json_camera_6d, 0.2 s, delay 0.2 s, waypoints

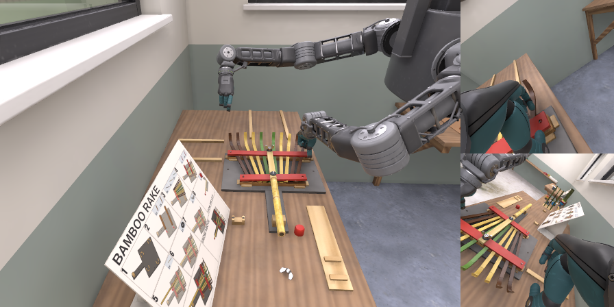R -5 -187 1172, 1 84 54, -4 54 -84, 25, tips 16 19 106, 16 75 108, 6 43 74, -10 40 66. L 321 -2 1158, 3 84 54, -4 54 -84, 26, tips 16 -18 106, 16 -75 108, 7 -44 74, -10 -40 66. Base. Camera 650, 0 -84 -54
{"right": {"position": [-0.005, -0.187, 1.172], "rotation": [0.999, 0.015, -0.035, -0.038, 0.537, -0.843], "gripper": 0.025, "thumb": [0.016, 0.019, 0.106], "index": [0.016, 0.075, 0.108], "middle": [0.006, 0.043, 0.074], "ring": [-0.010, 0.040, 0.066]}, "left": {"position": [0.321, -0.002, 1.158], "rotation": [0.999, 0.002, -0.052, -0.045, 0.539, -0.841], "gripper": 0.026, "thumb": [0.016, -0.018, 0.106], "index": [0.016, -0.075, 0.108], "middle": [0.007, -0.044, 0.074], "ring": [-0.010, -0.040, 0.066]}, "base": [0.000, 0.000, 0.000]}

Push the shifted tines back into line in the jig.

{"right": {"position": [-0.004, -0.187, 1.173], "rotation": [0.999, 0.015, -0.035, -0.038, 0.537, -0.843], "gripper": 0.024, "thumb": [0.016, 0.020, 0.106], "index": [0.016, 0.075, 0.108], "middle": [0.006, 0.043, 0.075], "ring": [-0.010, 0.040, 0.066]}, "left": {"position": [0.301, -0.001, 1.100], "rotation": [0.998, 0.009, -0.056, -0.052, 0.546, -0.836], "gripper": 0.053, "thumb": [0.016, -0.001, 0.124], "index": [0.015, -0.093, 0.126], "middle": [0.007, -0.044, 0.075], "ring": [-0.010, -0.040, 0.065]}, "base": [0.000, 0.000, 0.000]}
